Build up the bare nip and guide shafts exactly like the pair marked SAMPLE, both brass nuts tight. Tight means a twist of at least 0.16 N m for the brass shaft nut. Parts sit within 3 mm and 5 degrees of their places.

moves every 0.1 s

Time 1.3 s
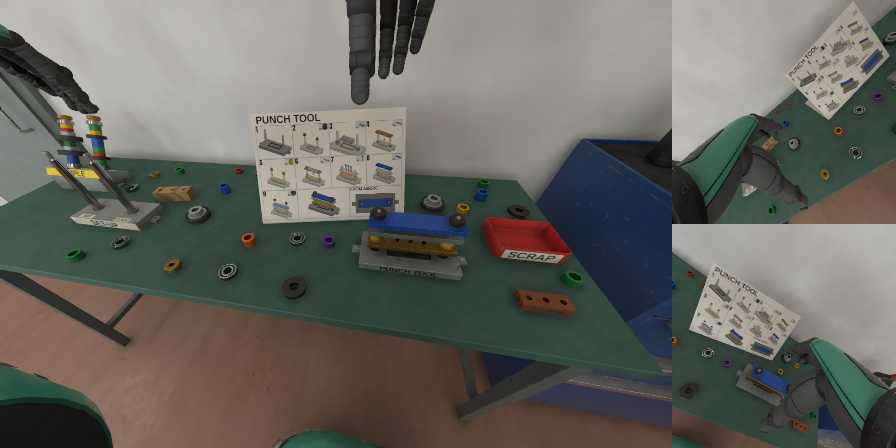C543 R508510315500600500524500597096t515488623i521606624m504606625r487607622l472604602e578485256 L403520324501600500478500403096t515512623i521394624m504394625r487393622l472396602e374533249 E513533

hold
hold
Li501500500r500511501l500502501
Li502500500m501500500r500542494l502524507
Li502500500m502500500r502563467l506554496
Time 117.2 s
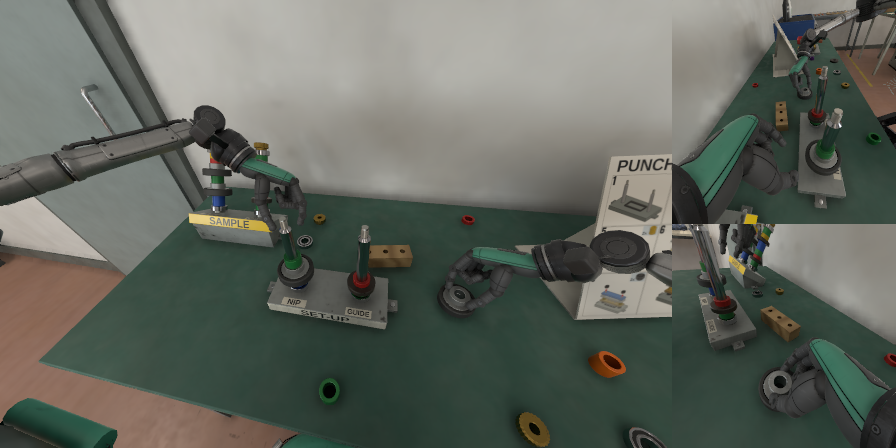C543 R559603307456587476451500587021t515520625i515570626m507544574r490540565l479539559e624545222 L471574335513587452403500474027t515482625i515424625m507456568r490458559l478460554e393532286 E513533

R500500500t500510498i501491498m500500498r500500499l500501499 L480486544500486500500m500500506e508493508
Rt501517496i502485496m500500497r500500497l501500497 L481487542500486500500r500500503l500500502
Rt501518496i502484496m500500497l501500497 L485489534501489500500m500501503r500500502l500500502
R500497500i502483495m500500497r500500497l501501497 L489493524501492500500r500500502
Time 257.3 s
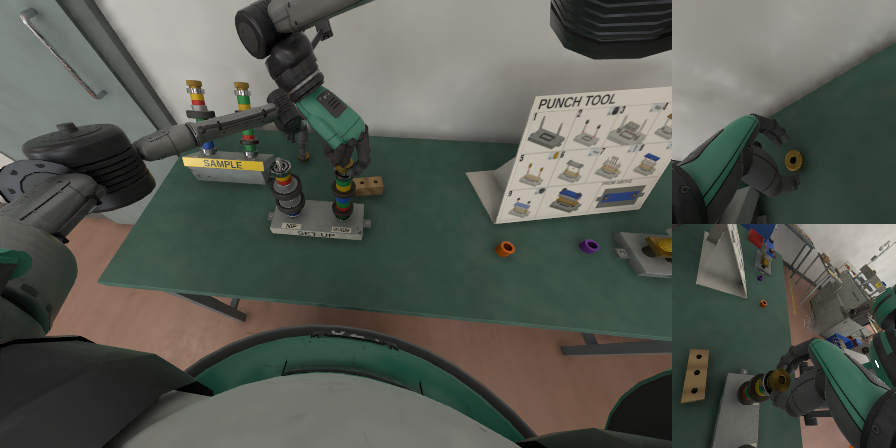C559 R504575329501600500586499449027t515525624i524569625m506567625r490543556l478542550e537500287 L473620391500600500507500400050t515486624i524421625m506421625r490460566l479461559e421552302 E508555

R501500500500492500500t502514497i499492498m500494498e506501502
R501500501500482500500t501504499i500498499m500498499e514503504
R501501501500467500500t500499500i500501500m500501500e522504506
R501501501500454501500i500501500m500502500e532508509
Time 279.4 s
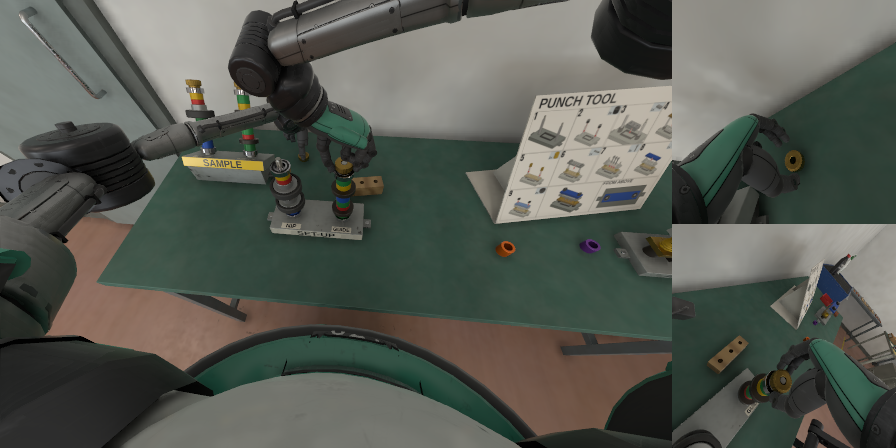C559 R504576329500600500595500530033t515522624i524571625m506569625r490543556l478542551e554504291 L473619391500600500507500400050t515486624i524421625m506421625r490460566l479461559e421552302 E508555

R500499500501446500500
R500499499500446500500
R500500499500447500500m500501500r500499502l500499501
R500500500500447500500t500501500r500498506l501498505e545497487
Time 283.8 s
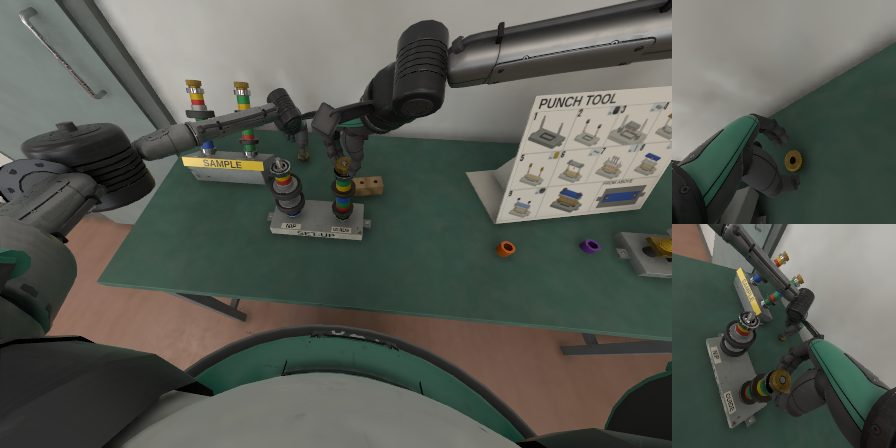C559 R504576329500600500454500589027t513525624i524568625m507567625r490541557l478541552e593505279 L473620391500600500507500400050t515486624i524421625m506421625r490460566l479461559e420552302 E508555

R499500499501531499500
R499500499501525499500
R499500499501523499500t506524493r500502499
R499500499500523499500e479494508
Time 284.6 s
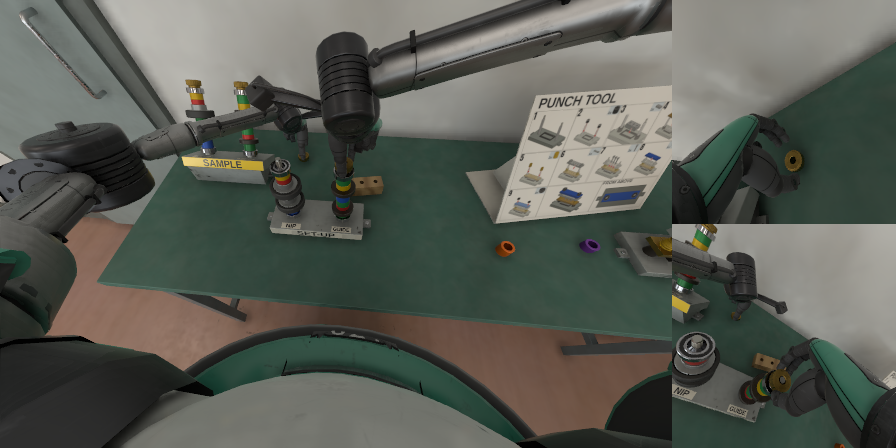C559 R504576329500600500521500598027t515525624i524568625m506567625r490543556l478541551e578502286 L473619391500600500507500400050t515486624i524421625m506421625r490460566l479461559e420552302 E508555

R499500500500523499500e478498506
R499500500500523500500
R499500500501523499500
R499500500500522499500
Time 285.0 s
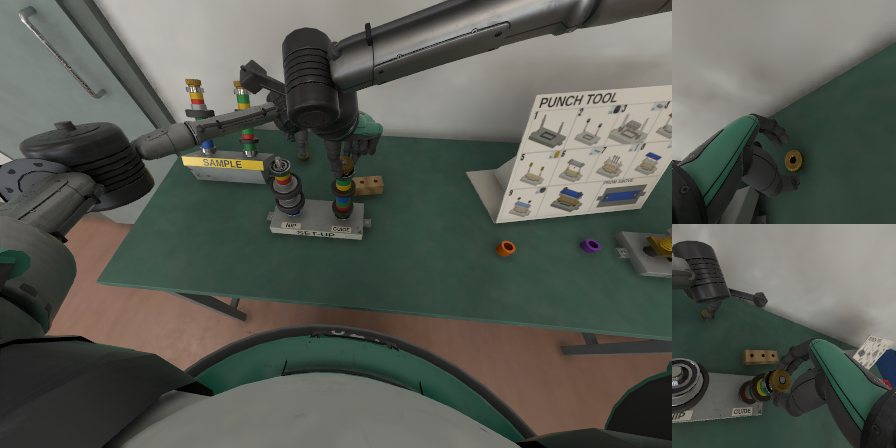C559 R504576329500600500551500586027t515525624i524568625m506567625r490543556l478541551e570502289 L473619391500600500507500400050t515486624i524421625m506421625r490460566l479461559e420551302 E508555

R498500500500522499500
R498500500500523500500e479499503
R499500501500523500500
R499500501500523500500i499487496m500490496e481500502
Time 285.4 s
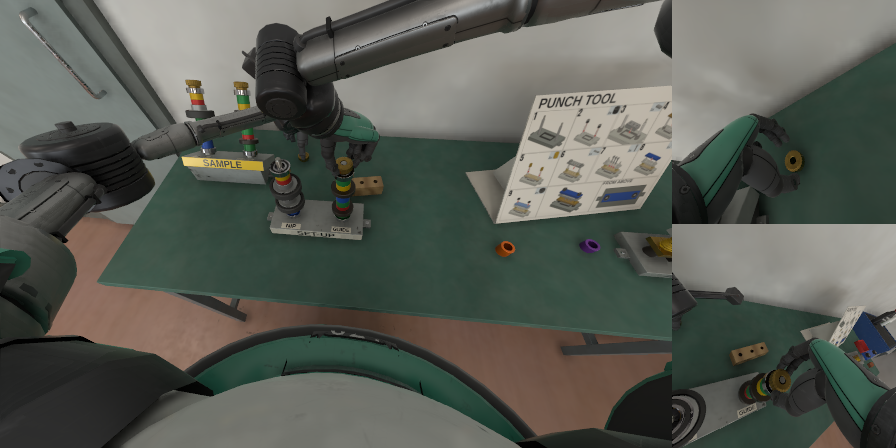C559 R504576329500600500578500562027t515525624i524568625m506567625r490543556l478541551e562503290 L473619391500600500507500400050t515486624i524421625m506421625r490460566l479461559e420552302 E508555

R499500501500523499500
R499500501500522499500
R499500501500522500500
R499499501501523500500e492520506
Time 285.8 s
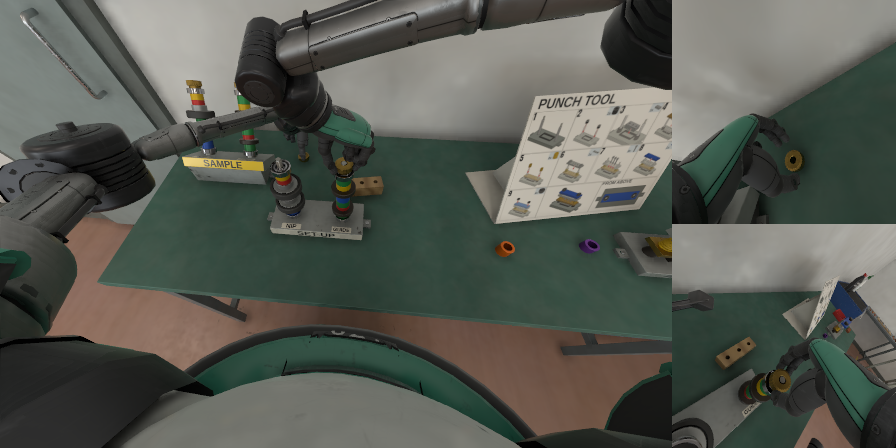C559 R504576329500600500594500534027t514525624i524568625m506567625r490543556l478541551e556506292 L473620391500600500507500400050t515486624i524421625m506421625r490460566l479461559e421552303 E508555

R499499501501523500500e494528508
R499500501500523500500
R499500501500522499500
R499499501500523499500e487503500
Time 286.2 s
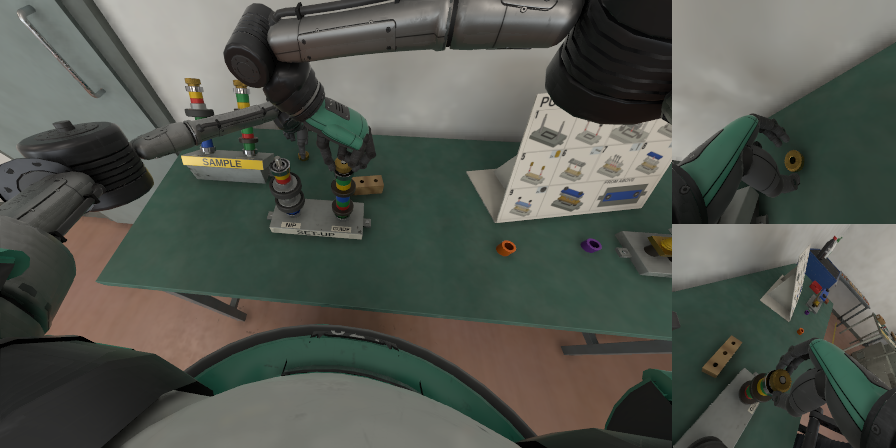C559 R504576328500600501600500502027t512525624i525568625m507568625r490543556l478541551e553513293 L473619391500600500507500400050t515486624i524421625m506421625r490460566l479461559e420551302 E508555

R500499501500523500500e488497499
R500500500500523500500t510524493i497488497m499488496e488493498
R499500499499522500500e480477492
R500500499499518500500e477468488
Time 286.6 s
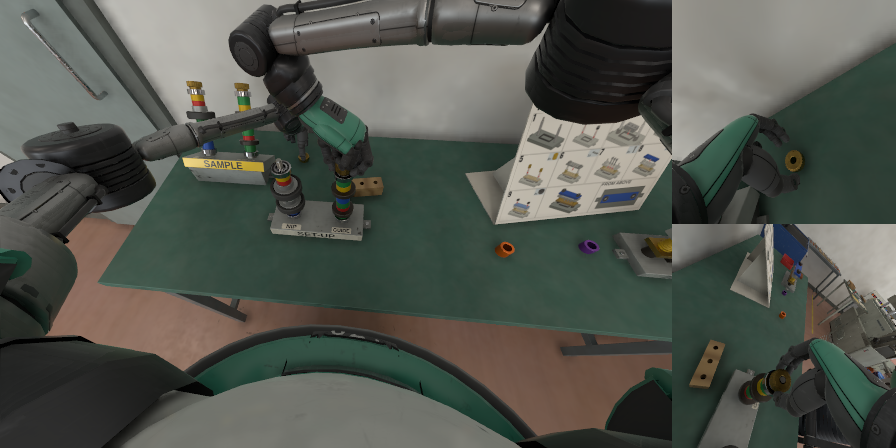C559 R504577329500600500597500474027t511526624i524568625m507568625r490543556l478541551e547510292 L473620391500600500507500400050t515486624i524421625m506421625r490460566l479461559e421552302 E508555

R500500501500513500500e480476489
R501500502500510500500t512523493i497487496e485484491
R501500501500509500500e487489493
R500500500500498500500t514523493i497486496e505504502
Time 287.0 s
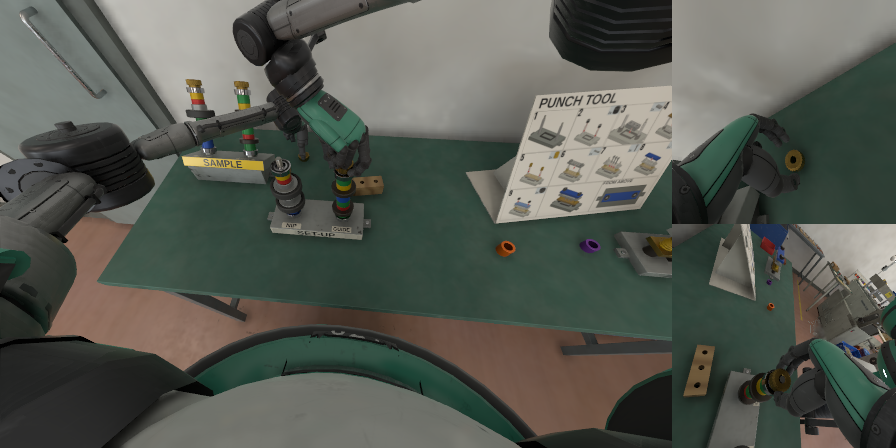C559 R504576329500600500590500456026t510526624i524568625m506567625r490543556l478541551e540501288 L473619391500600500507500400050t515486624i524421625m506421625r490460566l479461559e421552303 E508555

R500500500500494500500
R501500501
hold
hold
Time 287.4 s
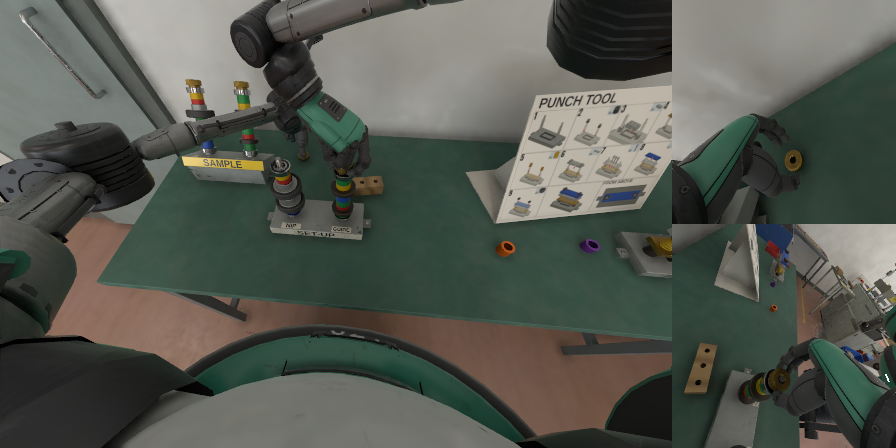C559 R503576328500600500592500461026t512526624i524569625m506566625r490543556l478541551e542503290 L473619391500600500507500400050t515486624i524421625m506421625r490460566l479461559e421552303 E508555

R502488501t508514497i498491498m500494498e505498500
R505476503500500500500t501502500i500498500m500499500e510496500
R516474507502495499500t499499500i500500499m500501500e519496502
R528482510504489498500t498497500i501503500m500502500e532499503
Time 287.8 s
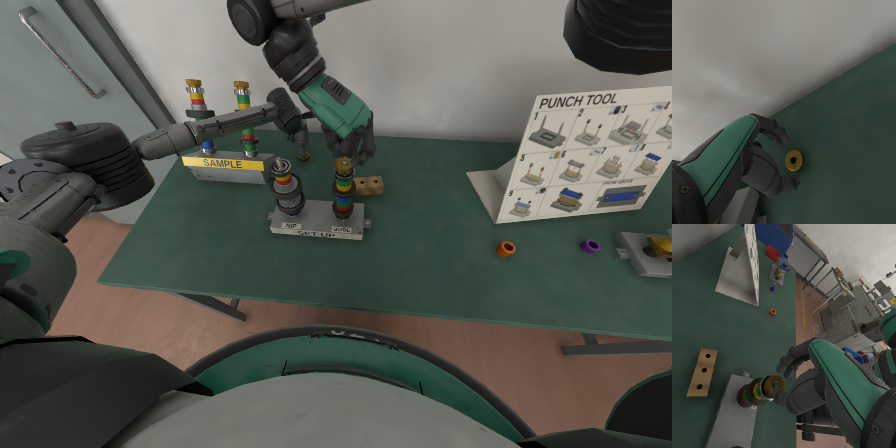C559 R506569330501600501593500463023t514528624i524567625m506565625r490543556l478541551e547502290 L473619391500600500507500400050t515486624i524421625m506421625r490460566l479461559e421551302 E508555

R536490513505484498500t499491500i500509500m500509500r500498504l500500503e537493499
R541492515505482499500t501488500i500513500m500513500r500499504l500499503e537482492
R543493515505482499500t502484500i500516500m500517500r500498507l501498506e537479488
R543493515506482499500t502485500i500514500m500515500r500500504l500499503e539483487
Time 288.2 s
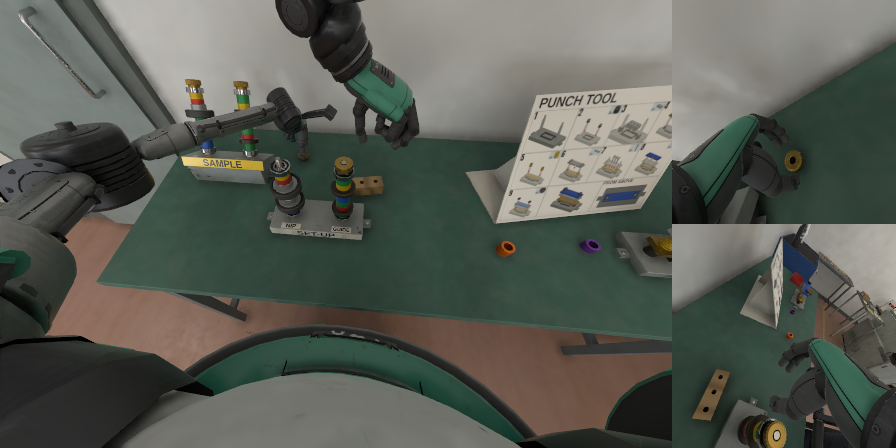C559 R522566336501600509599500487051t514514624i524581625m506579625r490541560l478540554e562496287 L473619391500600500507500400050t515486624i524421625m506421625r490460566l479461559e420552302 E508555

R543492516506482499500m500510500r500500503l500500502e541487485
R544492516506482500500r500500502l500500502e541489483
R544493515505482501500r500500502e544494481
R544493515506482501500r500500502e548501479
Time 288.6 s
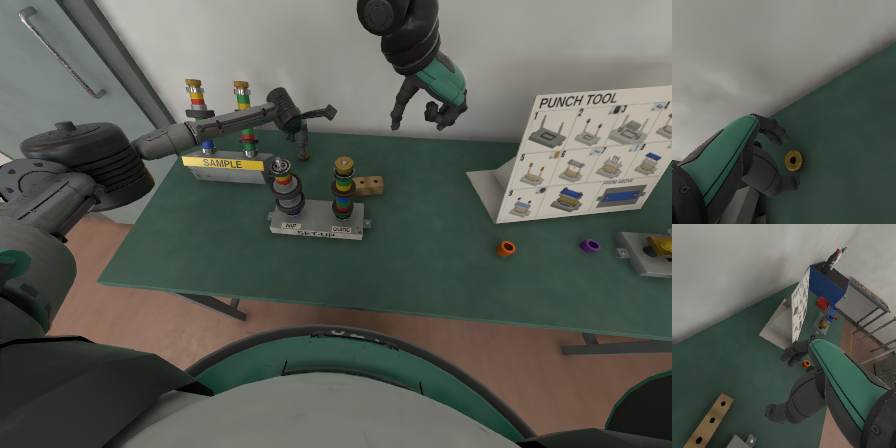C559 R538563342498599516599500511069t515505624i524589625m506589625r490541564l478540557e580492280 L473619391500600500507500400050t515486624i524421625m506421625r490460566l479461559e421551302 E508555

R544493516506482501500l501500501e546504477
R544493516506482501500r500499501l501500501
R543493516506482502500r500499501
R543493516506482502500
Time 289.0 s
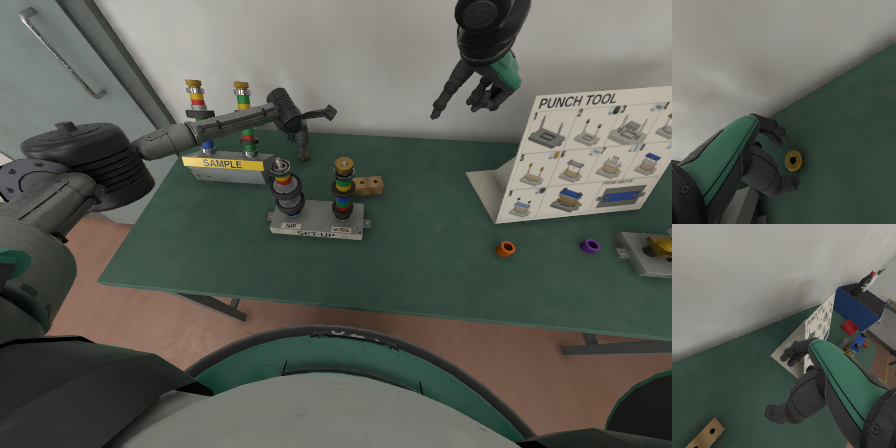C559 R557560349491597522593500537070t515504624i524589625m506589625r490541566l479539559e599495269 L473619391500600500507500400050t515486624i524421625m506421625r490460566l479461559e421552302 E508555

R544493516505482503500e536513469
R545493516505482503500e532514469
R544493516505482503500e530519470
R544492517505482504500e527526474
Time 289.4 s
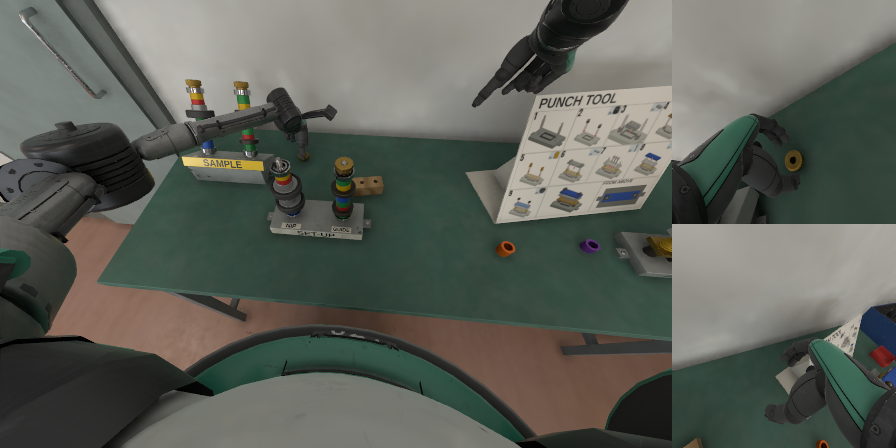C559 R577557357479594526578500563070t515504624i524589625m506589625r490540566l479540559e613501257 L473619391500600500507500400050t515486624i524421625m506421625r490460566l479461559e421552302 E508555

R544493517505482504500e522527478
R545493517505482504500e515521484
R545493517504482504500e509514490
R544492518504482505500
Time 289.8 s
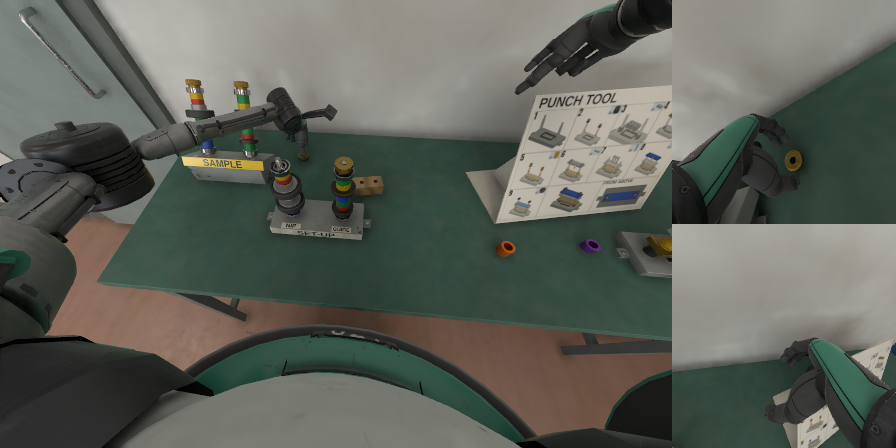C559 R593555363469592524562500579070t515504624i524589625m506589625r490540566l479540559e620510249 L473619391500600500507500400050t515486624i524421625m506421625r490460566l479461559e420551302 E508555

R544493518504482505500
R543493517503483505500
R537494515502485504500
R528495512502487503500
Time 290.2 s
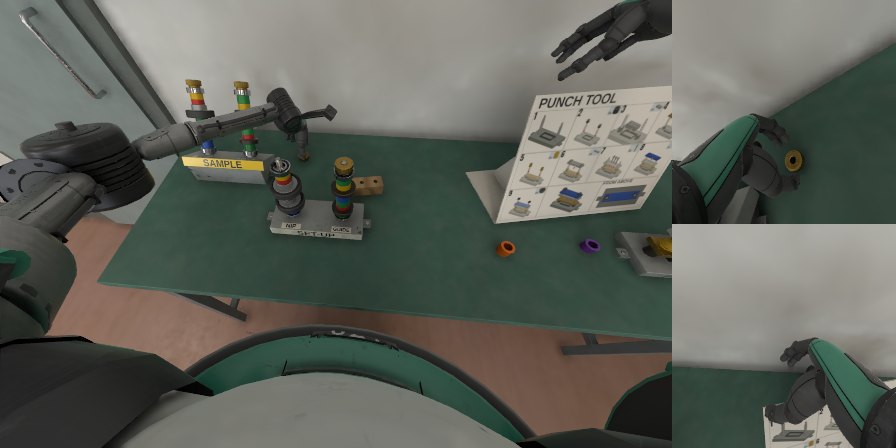C559 R613552370455588517538501593070t515504624i524589625m506589625r490540566l479540559e619515255 L473619391500600500507500400050t515486624i524421625m506421625r490460566l479461559e420552302 E508555

R516497507502492502500
hold
hold
hold
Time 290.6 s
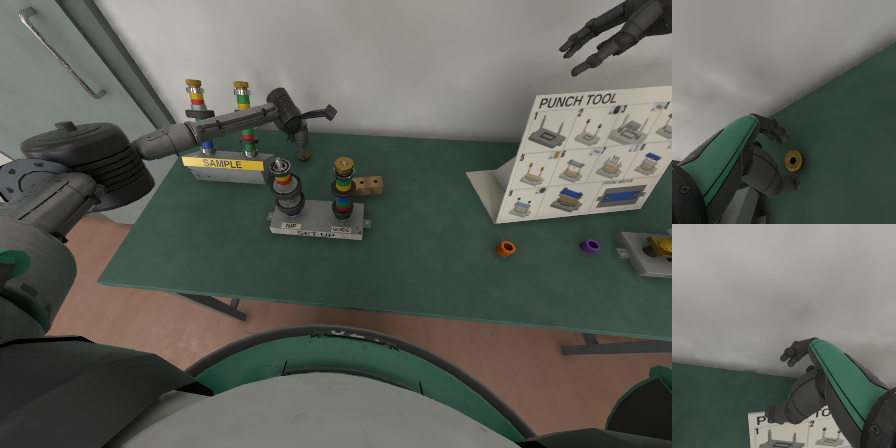C559 R617551372452587515531500595070t515504624i524589625m506589625r490540566l479540559e617517258 L473619391500600500507500400050t515486624i524421625m506421625r490460566l479461559e421552302 E508555

hold
hold
hold
R500500499
R500500499
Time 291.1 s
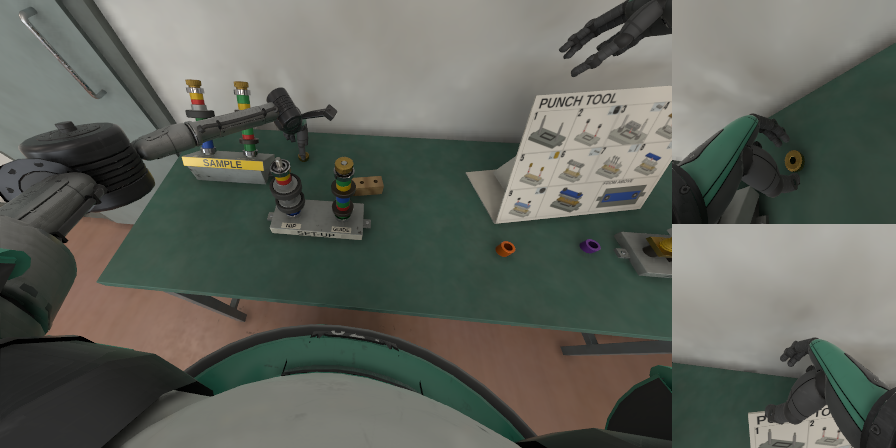C559 R617551372453587516531500595070t515504624i524589625m506589625r490540566l479540559e617517258 L473619391500600500507500400050t515486624i524421625m506421625r490460566l479461559e421552302 E508555

hold
hold
L500507500t500495500i500505500m500505500
L499514500
L499517500t500495500i500505500m500505500
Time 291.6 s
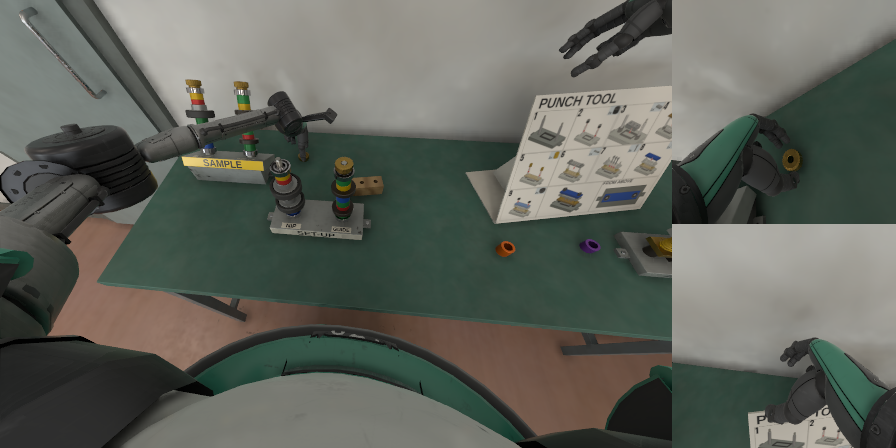C559 R617551372453587516531500595070t515504624i524589625m506589625r490540566l479540559e617517258 L473621391500600500507500400045t515484624i524423625m506423625r490460566l479461559e421553302 E508555

L500513500t500496500i500505500m500505500
L500508500t500496500i500505500m500505500
Lt500496500i500505500m500505500
Lt500496500i500505500m500505500
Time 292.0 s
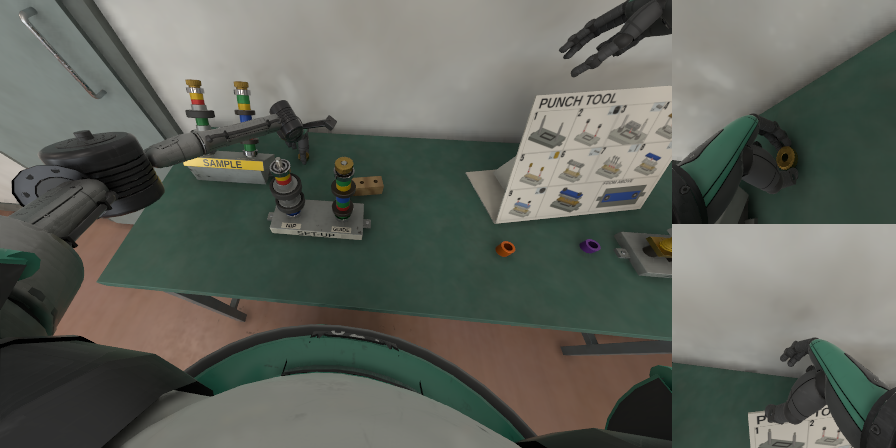C559 R617551372453587516531500595070t515504624i524589625m506589625r490540566l479540559e617517258 L473626391500600500507500400033t515478625i524430625m506430625r490460566l479461559e423554302 E508555

Lt500499500i500505500m500502500
Lt500501500i500503500m500500499
Lt501492498i499502499m500503498r500500499
Lt501485497i499504499m500506498r500500497l500500497
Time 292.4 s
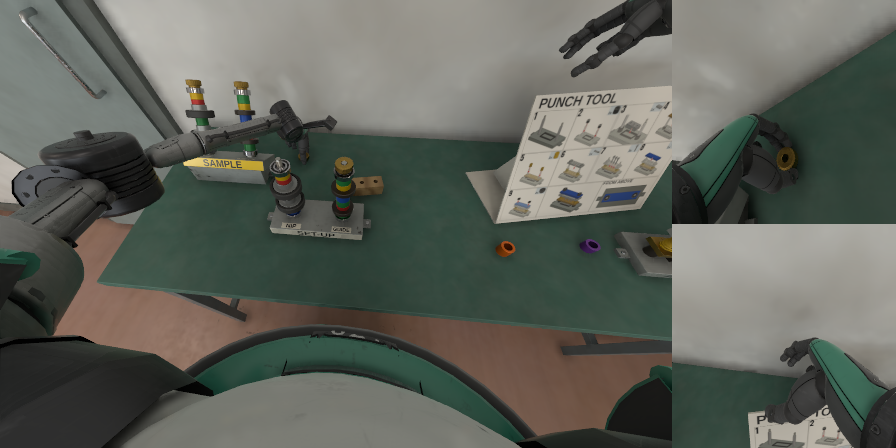C559 R617551372453587516531500595070t515504624i524589625m506589625r490540566l479540559e617517258 L473626391500600500507500400031t515478625i524433626m506431625r490460566l479461559e423554302 E508555

Ll501500497
Li499506499m500506499r500500497
L500497499m500507498r500500497l501499498
L500486497t500489497r500500497l500500498
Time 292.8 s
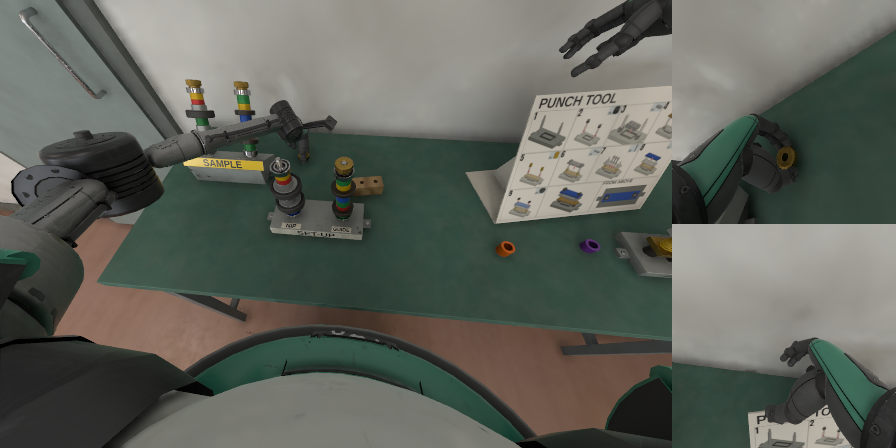C559 R617551372453587516531500595070t515504624i524589625m506589625r490540566l479540559e617517258 L473626391500600500507500400029t515476624i524432626m506431625r490460563l479461556e422554302 E508555

L501473493500498500500i499506498r500500497l500500498
L502465481500492500500t501487497r500500497l500500498
L505463468500486500500i499507498l500499498e482487497
L505461462500482500500t501485496m500508497r500499498l500499498e484487497
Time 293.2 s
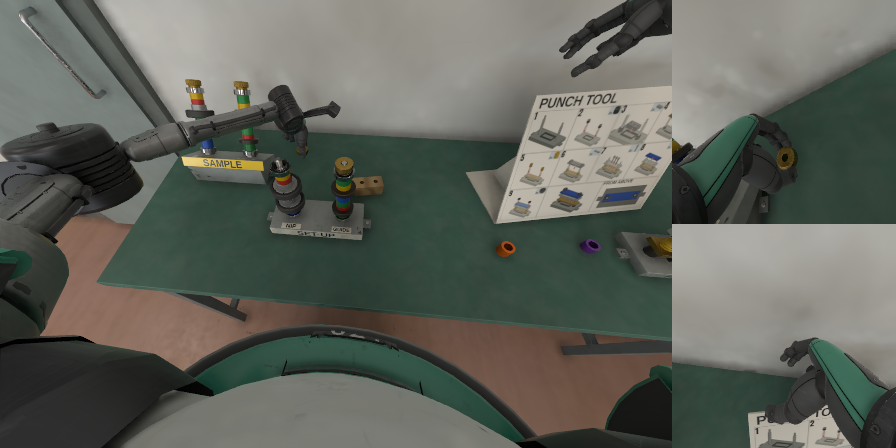C559 R617551372453587516531500595070t515504624i524589625m506589625r490540566l479540559e617517258 L474615385500600500515500401029t515476624i524433625m506432625r490460559l479460554e416550301 E508555

L503460462500481500500t501483496i499508498m500509497r500499498l500499498e489488498
L501457466499482500500e492487500
L499455469499483500500r499499499l500499499e495486501
L497452472499485500500e497486502
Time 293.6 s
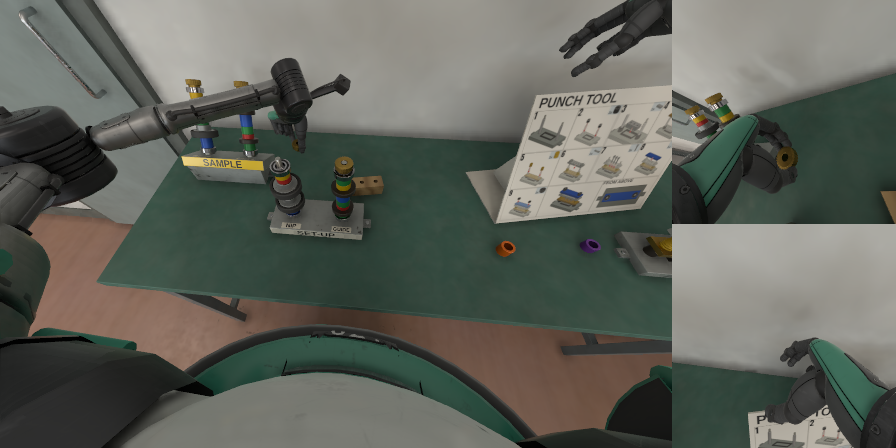C559 R617551372453587516531500595070t515504624i524589625m506589625r490540566l479540559e617517258 L475596369500600501542501409028t515476624i524433625m506432625r490459557l478459551e412545300 E508555

L495449476499485501500e499484503
L493450479499485501500r500498499e501483504
L493449480499485500500e501480504
L493453475499484500500e499474503
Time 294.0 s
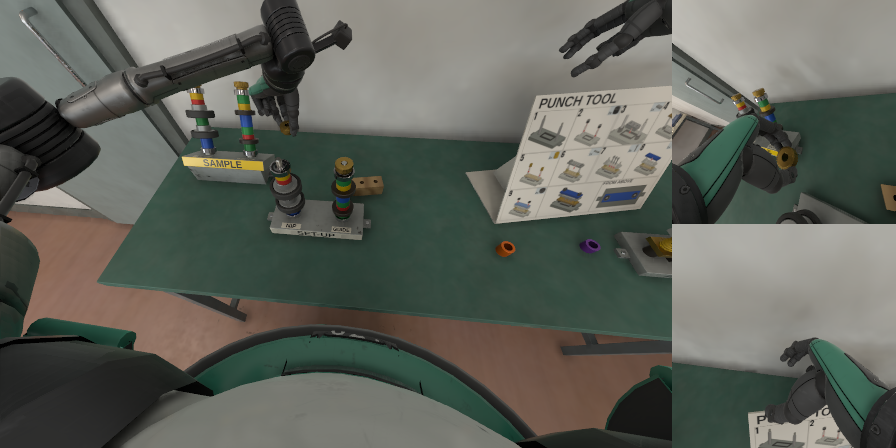C559 R617551372453587516531500595070t515504624i524589625m506589625r490540566l479540559e617517258 L472575360500600501561501421028t515476624i524433625m506432625r490457556l478458551e411538301 E508555

L493461468499482500500e499462502
L494474461499482500500e497449498
L495486455499481500500e496446494
Re500500501 L495500450499481501500e498457492
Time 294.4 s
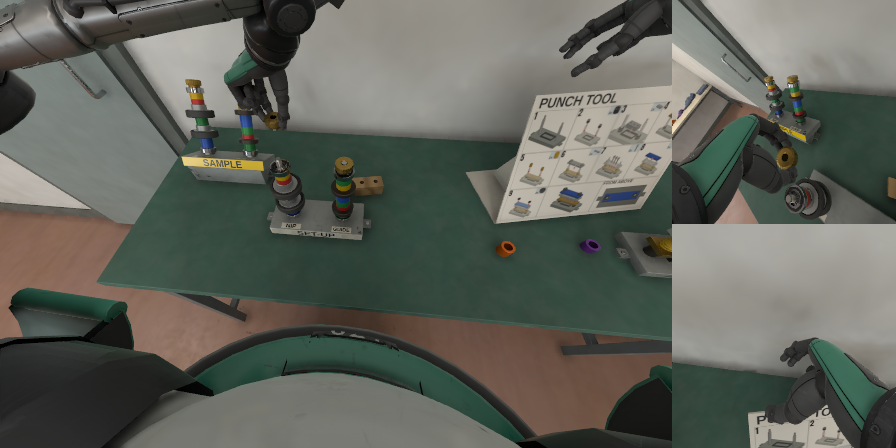C559 R617551372453587516531500595070t515504624i524589625m506589625r490540566l479540559e617517258 L470563345500600501579500439028t515476624i524433625m506432625r490457556l478458551e409520300 E508555

L496509450499483501500e501469494
R500500500 L498513458498487500500e501481496
L499512470498491500500e502488498
L499508484498495500500e502493499
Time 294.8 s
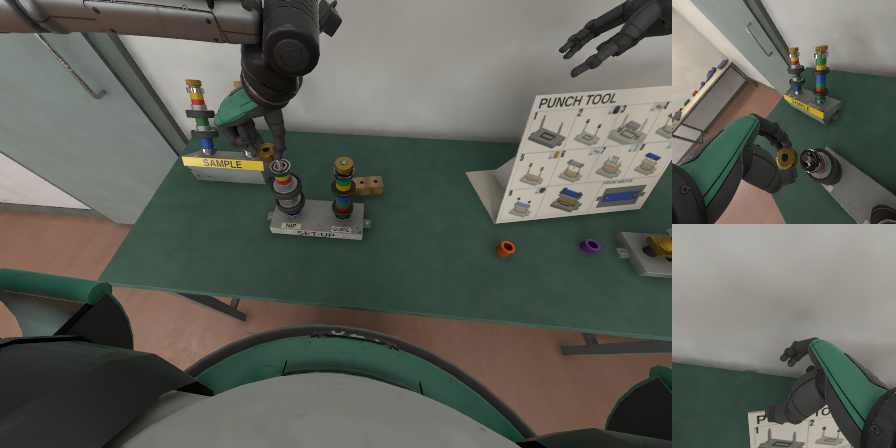C559 R617551372453587516531500595070t515504624i524589625m506589625r490540566l479540559e617517258 L469567327500600501589501455028t515476624i524433625m506432625r490457556l478458551e409510299 E508555

L500502494499498500500
hold
hold
hold
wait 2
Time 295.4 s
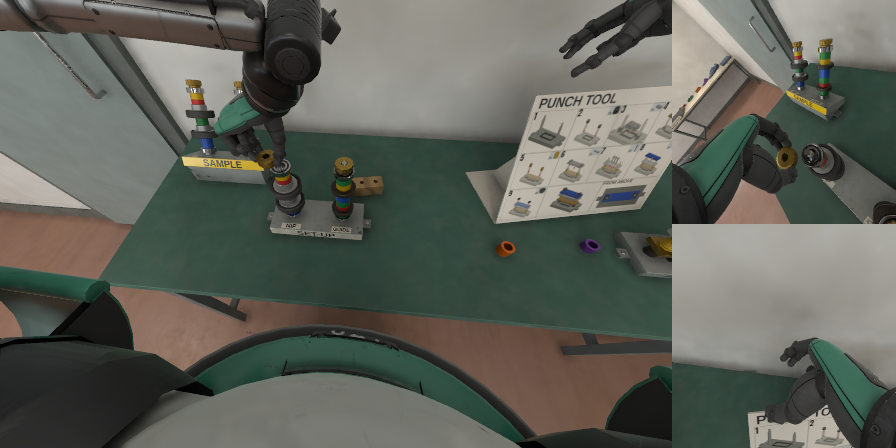C559 R617551372453587516531500595070t515504624i524589625m506589625r490540566l479540559e617517258 L469568326500600500590500456028t515476624i524433625m506432625r490457556l478458551e410510298 E508555

L501500500
hold
hold
hold
L503500508e505495501
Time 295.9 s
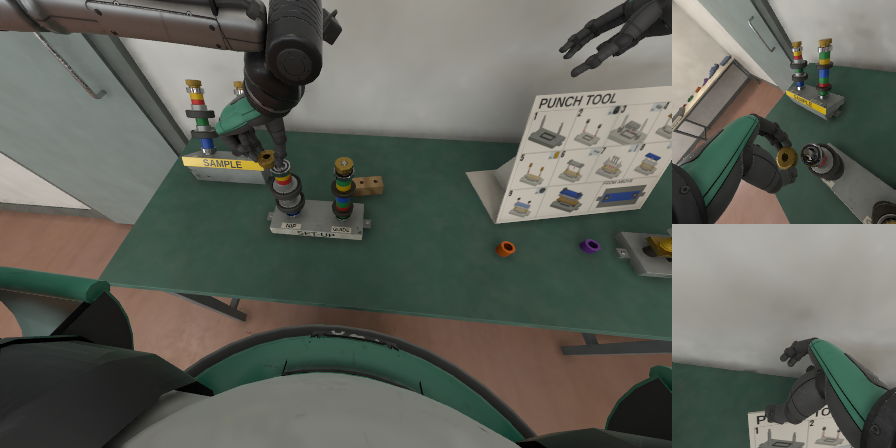C559 R617551372453587516531500595070t515504624i524589625m506589625r490540566l479540559e617517258 L469568326500600500590500456028t515476624i524433625m506432625r490457556l478458551e410510299 E508555

L507501516e512490503
L508503517e512489503
L506504512e509492502
L502507505e505499502
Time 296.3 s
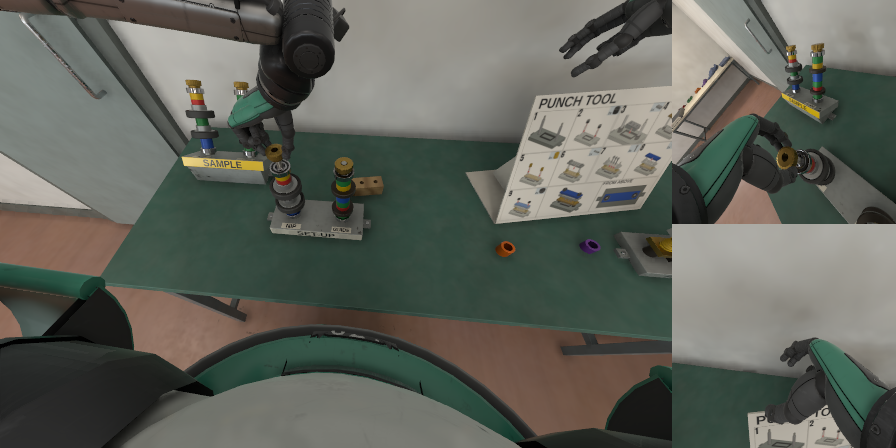C559 R617551372453587516531500595070t515504624i524589625m506589625r490540566l479540559e617517258 L471570332500600500590500456028t515476624i524433625m506432625r490457556l478458551e414506300 E508555

L500508501e503503502
L499508499e501502501
L500508499500501500500
L500508499500507500500
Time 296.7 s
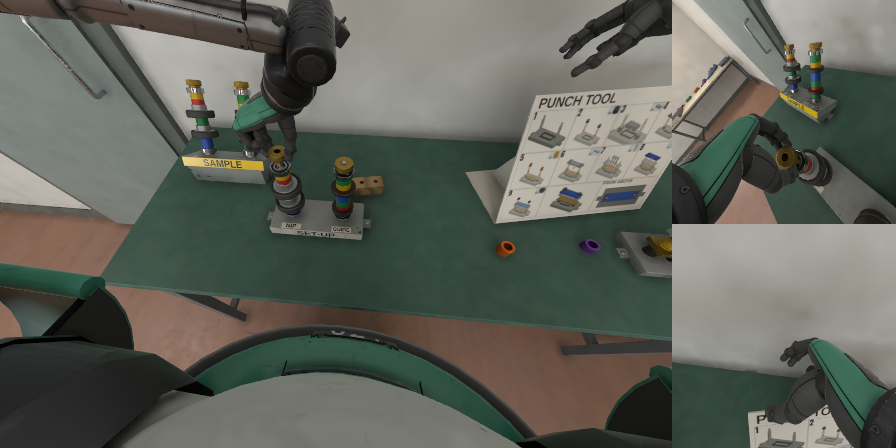C559 R617551372453587516531500595070t515504624i524589625m506589625r490540566l479540559e617517259 L472572333500600501590501456028t515476624i524433625m506433624r490457556l478458551e415506300 E508555

L499507499499517500500
L499506499499534499500
L500503500499548499500e463503478
L500499499500555500500
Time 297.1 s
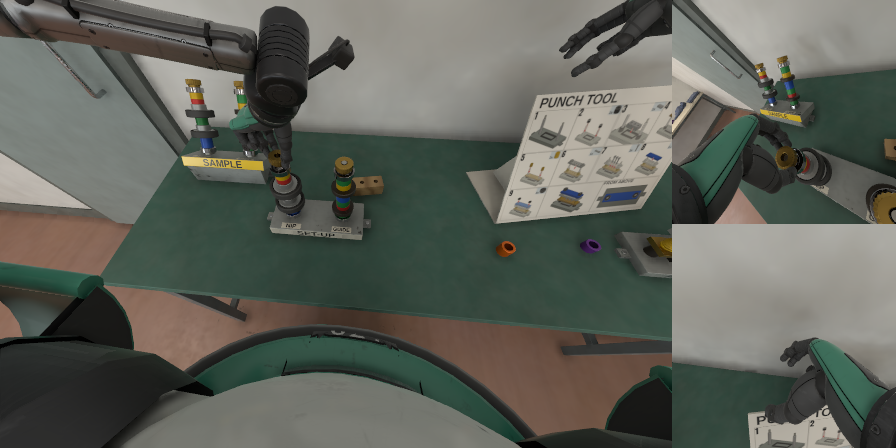C559 R617551372453587516531500595070t515504624i524589625m506589625r490540566l479540559e617517258 L472574332500600499562499422028t514476624i524433625m506432625r490457556l478458551e406507295 E508555

L501498499501556500500e454512465
L501499499500557499500
L500499499500556499500
L500500499500554500500e469519464
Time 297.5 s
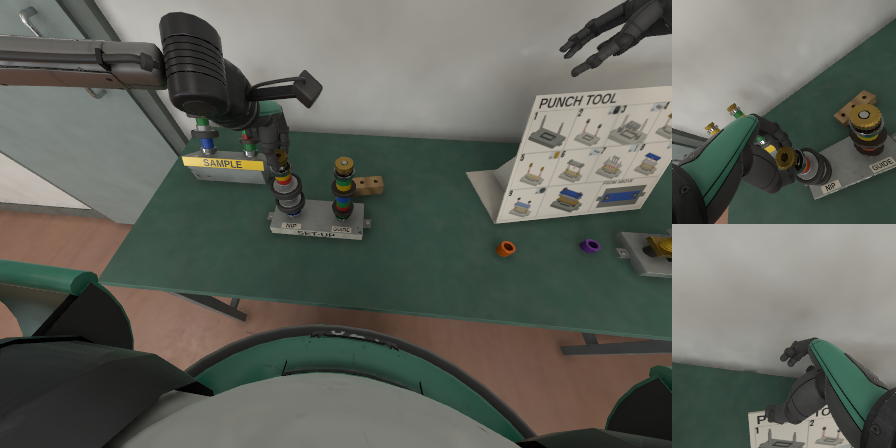C559 R617551372453587516531500595070t515504624i524589625m506589625r490540566l479540559e617517258 L472574332500600499486499401028t514476624i524433625m506432625r490457556l478458551e387515280 E508555

L501499500501551500500
L501499500500549499500
L501499500500547499500
L501499501500546499500
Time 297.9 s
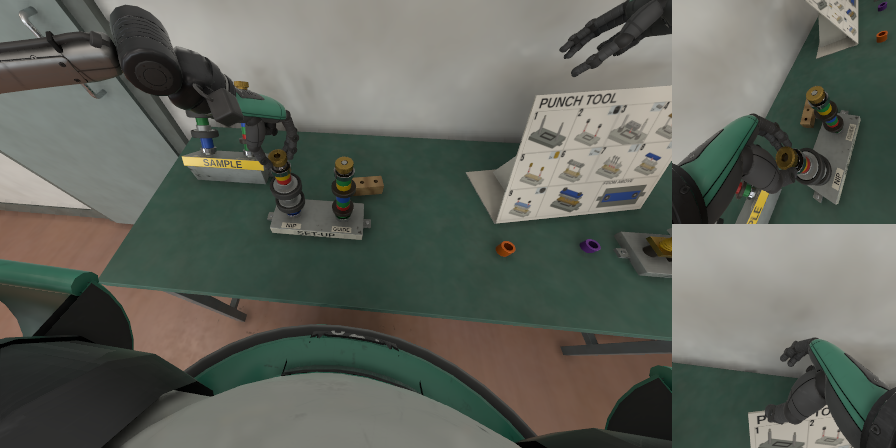C559 R617551372453587516531500595070t515504624i524589625m506589625r490540566l479540559e617517258 L472574332500600500424499435028t514476624i524434625m506432625r490457556l478458551e381519272 E508555

L501499501500546500500
L501499501500548500500
L501499500500551500500
L501499500500555500500
